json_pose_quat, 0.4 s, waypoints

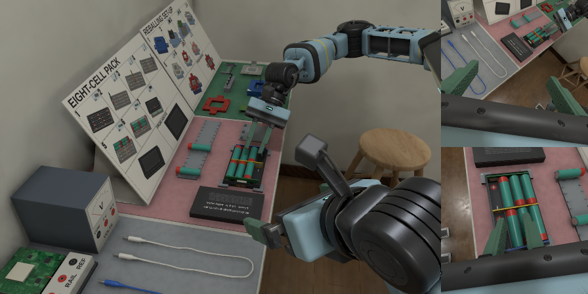R 565 -100 42, 24 67 -71, 96 -5 27, 27. L 460 350 272, 45 -67 -59, -79 -61 9, 110. Base. Camera 468 725 634, 18 -79 -58, -98 -21 -2
{"right": {"position": [0.565, -0.100, 0.042], "rotation": [0.154, -0.636, -0.670, -0.350], "gripper": 0.027}, "left": {"position": [0.460, 0.350, 0.272], "rotation": [0.233, 0.811, -0.373, 0.385], "gripper": 0.110}, "base": [0.000, 0.000, 0.000]}

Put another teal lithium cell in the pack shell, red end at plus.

{"right": {"position": [0.588, -0.102, 0.061], "rotation": [0.130, -0.726, -0.565, -0.369]}}
